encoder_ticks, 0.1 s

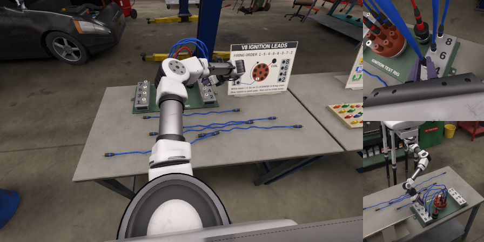R joints -3 103 112 73 -65 -85 -109, 904 -226 126, 58 40 -71, 58 -82 0, 15. Torso joints 690. Base. Head -6 52. Camera 245 -8 614, 61 -6 -79, -11 -99 0
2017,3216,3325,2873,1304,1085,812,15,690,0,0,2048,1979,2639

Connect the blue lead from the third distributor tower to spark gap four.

2021,3207,3327,2868,1310,1087,808,0,690,0,0,2048,1979,2638
